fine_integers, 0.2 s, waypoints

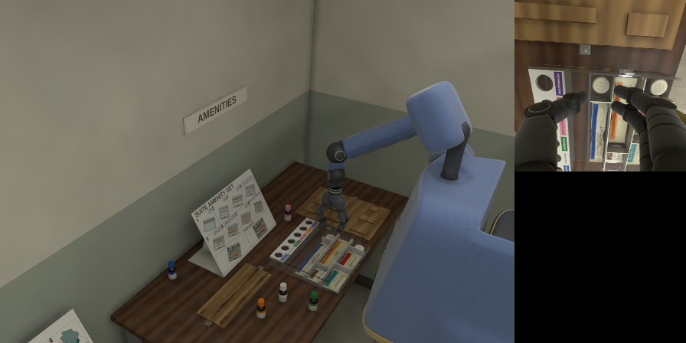R 551 -496 80, 0 1 -100, -100 0 0, 42, tips 0 -33 177, 15 32 178, -15 31 178. Base. Camera -95 1083 1365, 47 -72 -52, -84 -55 0
55070,-49580,8041,-22131,22232,57,4158,0,-3271,17698,1517,3153,17788,-1517,3121,17785,0,0,0

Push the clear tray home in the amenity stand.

53340,-48240,7960,-22137,22234,54,4195,0,-3278,17692,1517,3167,17799,-1517,3066,17848,0,-1,2
